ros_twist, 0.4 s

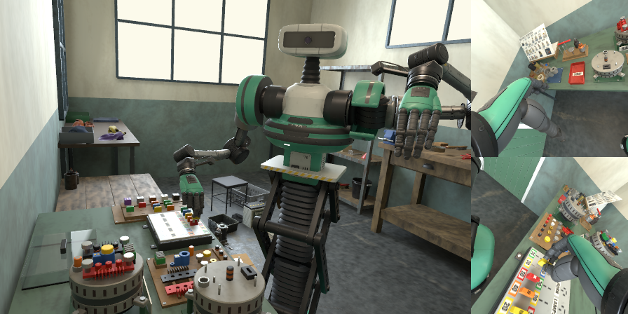R 283 -277 97, 5 6 -100, 58 81 8, 2, tips 16 39 123, 23 56 125, 6 55 125, -10 43 56, -22 42 51. L 379 330 439, 0 0 -100, -100 0 0, 96, tips 15 12 123, 21 -106 124, 4 -106 125, -13 -107 122, -28 -104 102. Base. Camera 1162 345 554, -86 -46 -22, -49 87 6

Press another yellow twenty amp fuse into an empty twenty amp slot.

right_twist: {linear: {x: 0.001, y: 0.009, z: -0.037}, angular: {x: 0.01, y: 0.00, z: 0.00}}
right_gripper: {position: 0.000}
right_thumb: {thumb_x: -0.003, thumb_y: 0.000, thumb_z: 0.002}
right_index: {index_x: 0.000, index_y: 0.000, index_z: 0.000}
right_middle: {middle_x: 0.000, middle_y: 0.000, middle_z: 0.000}
right_ring: {ring_x: 0.000, ring_y: 0.000, ring_z: 0.000}
right_little: {little_x: 0.000, little_y: 0.000, little_z: 0.000}
left_twist: {linear: {x: 0.000, y: 0.000, z: 0.000}, angular: {x: 0.00, y: 0.00, z: 0.00}}
left_gripper: {position: 0.096}
left_thumb: {thumb_x: 0.000, thumb_y: 0.000, thumb_z: 0.000}
left_index: {index_x: 0.000, index_y: 0.000, index_z: 0.000}
left_middle: {middle_x: 0.000, middle_y: 0.000, middle_z: 0.000}
left_ring: {ring_x: 0.000, ring_y: 0.000, ring_z: 0.000}
left_little: {little_x: 0.000, little_y: 0.000, little_z: 0.000}
cmd_vel: {linear: {x: 0.000, y: 0.000}, angular: {z: 0.000}}
